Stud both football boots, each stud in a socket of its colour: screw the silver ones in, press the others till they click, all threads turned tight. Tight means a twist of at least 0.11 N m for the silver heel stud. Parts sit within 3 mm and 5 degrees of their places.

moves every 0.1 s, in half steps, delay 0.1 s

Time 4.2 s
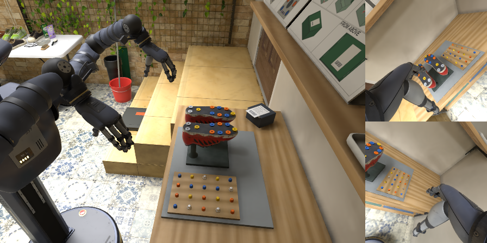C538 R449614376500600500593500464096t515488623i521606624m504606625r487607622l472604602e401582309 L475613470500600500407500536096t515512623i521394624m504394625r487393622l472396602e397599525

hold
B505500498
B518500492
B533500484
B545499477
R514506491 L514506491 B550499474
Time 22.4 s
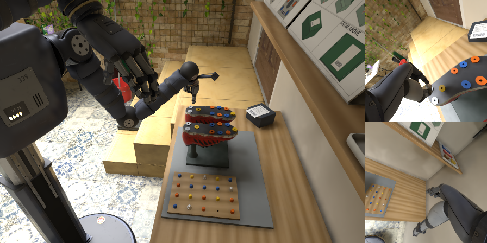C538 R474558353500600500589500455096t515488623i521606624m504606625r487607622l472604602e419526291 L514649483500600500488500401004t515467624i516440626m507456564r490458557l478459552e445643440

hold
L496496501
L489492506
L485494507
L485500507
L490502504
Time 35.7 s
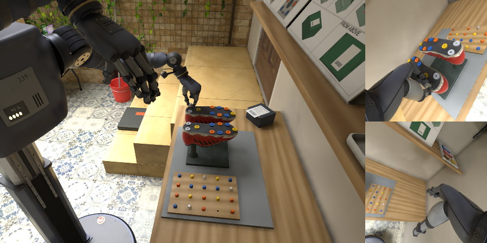C538 R474558353500600500589500455096t515488623i521606624m504606625r487607622l472604602e419526291 L510657485500600501422499562003t516465624i515439625m507455563r490458556l478459551e415610503

L500500497499606499500
L500500497499606499500
L500500497500602500500
L500500497501596501500t500491497i501508498
L500500500500584500500t500496499i500503499
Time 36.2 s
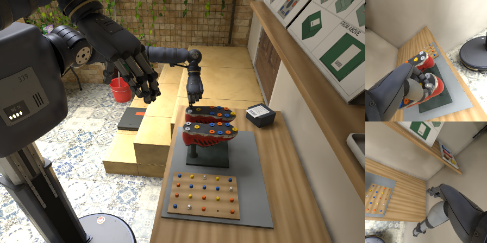C538 R474558353500600500589500455096t515488623i521606624m504606625r487607622l472604602e419526291 L511657485500600500509500600004t516466624i516440625m507455563r490457556l478458551e440599503

L500498500500570500500t500501500i500499500
L499500499500540500500t500502500i500498500
L499500499500506500500t500503500i500497500
L497500500500472500500t500503500i500497500
L499500501500446500500i500499500
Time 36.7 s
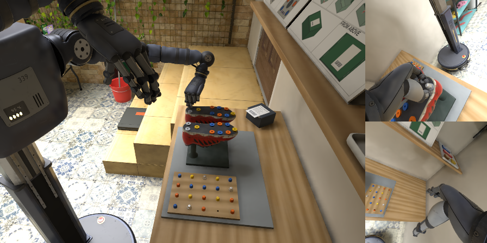C538 R474558353500600500589500455096t515488623i521606624m504606625r487607622l472604602e419526291 L511657485500600500554500584008t516469624i516437625m507455563r490457556l478458551e451597498

L500502500500428500500t500502500i500499500m500501504r500501502l500501501
L500502497500416500500t499502500r500502506l501502505
L499500499500408500500m500501507r500501505l501501504
L499498501501404499500l500501503
L499498501501402499500i500499500m499499504r500500502l501502503
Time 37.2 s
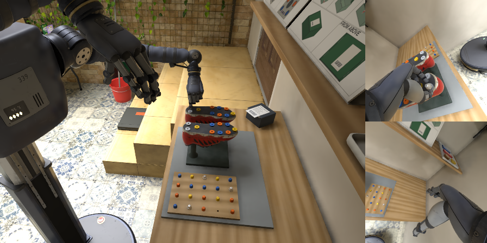C538 R474558353500600500589500455096t515488623i521606624m504606625r487607622l472604602e419526291 L511657485500600500489500599011t515472624i516435625m507457568r490459561l478460555e434600504

L500498500500402500500m499500502r500500502
L500498500499404499500m500500502r500500502l501501502
L499500499499406499500m500500502r500500502
L500500497500406500500m500500502r500500502l500499501e449544475
L500500497500406500500r500500502
